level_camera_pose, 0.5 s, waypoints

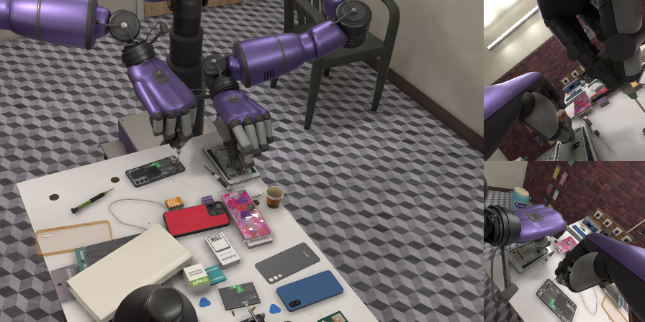R -101 1007 1302, 6 100 2, 73 -3 -69, 0, tips 28 74 217, 42 90 220, 10 87 218, -18 75 98, -39 73 89. L 93 1067 1246, 25 78 -57, -31 62 72, 12, tips 29 -54 196, 30 -110 198, 11 -76 130, -17 -70 116, -37 -69 104. Camera 1126, 5 64 77, 100 -8 0
R475752575506600502573497431000t500500500i500500500m500500500r500500500l500500500 L523767561525578443469562572012t500500500i500500500m500500500r500500500l500500500

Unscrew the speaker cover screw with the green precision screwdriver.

R476752576505600497522496402000t500508497i498494498m500497499r499500500l501500500 Ll500500499
